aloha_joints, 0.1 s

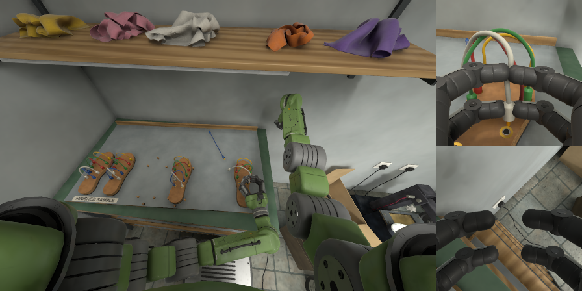R joints 8 46 30 19 138 89 -77, 750 -359 109, 30 -30 -91, -71 -70 0, 22, tips 18 -19 131, 18 19 131, -18 18 131, -18 -18 131. L joints -74 -6 31 59 60 103 -26, 432 -123 86, 98 20 -4, 20 -98 0, 0, tips 17 5 132, 18 -7 133, -18 -10 130, -18 10 130. Torso joints 707. Base. Camera 109 3 727, 62 4 -78, 6 -100 0
[-1.297, -0.106, 0.538, 1.026, 1.041, 1.803, -0.449, 0.00, 0.017, 0.005, 0.132, 0.018, -0.007, 0.133, -0.018, -0.010, 0.130, -0.018, 0.010, 0.130, 0.142, 0.797, 0.531, 0.325, 2.416, 1.552, -1.352, 0.17, 0.018, -0.019, 0.131, 0.018, 0.019, 0.131, -0.018, 0.018, 0.131, -0.018, -0.018, 0.131, 0.707, 0.000, 0.000, 0.000]

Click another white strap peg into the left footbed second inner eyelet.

[-1.297, -0.100, 0.529, 1.013, 1.030, 1.805, -0.442, 0.00, 0.018, -0.021, 0.104, 0.018, 0.032, 0.089, -0.018, 0.027, 0.095, -0.018, -0.026, 0.095, 0.142, 0.797, 0.531, 0.325, 2.416, 1.552, -1.352, 0.17, 0.018, -0.019, 0.131, 0.018, 0.019, 0.131, -0.018, 0.018, 0.131, -0.018, -0.018, 0.131, 0.707, 0.000, 0.000, 0.000]
